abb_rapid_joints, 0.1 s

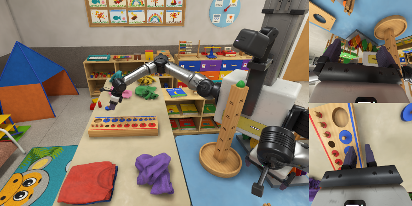R joints 34 103 -53 88 89 -54 37, 364 -750 134, 27 -25 -93, -70 -71 -1, 26. L joints 100 40 -82 114 126 -109 -109, 381 162 287, -40 7 -91, -18 -98 0, 94. Torso joints 206. Base. Camera 885 141 754, -63 -59 -51, -69 73 0
T_ROB_R: MoveAbsJ [33.6,103.5,-52.8,87.9,89.3,-54.2,37.2], vmax, fine, tool0;
T_ROB_R: g_MoveTo 25.6;
T_ROB_L: MoveAbsJ [100.4,40.1,-82.3,114.0,126.1,-108.5,-109.0], vmax, fine, tool0;
T_ROB_L: g_MoveTo 94.0;
Set_torso [205.9];
Set_base [0.0,0.0,0.0];

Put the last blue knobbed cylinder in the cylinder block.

T_ROB_R: MoveAbsJ [34.5,103.3,-55.8,79.2,94.5,-50.9,26.9], vmax, fine, tool0;
Set_base [0.1,0.0,0.0];
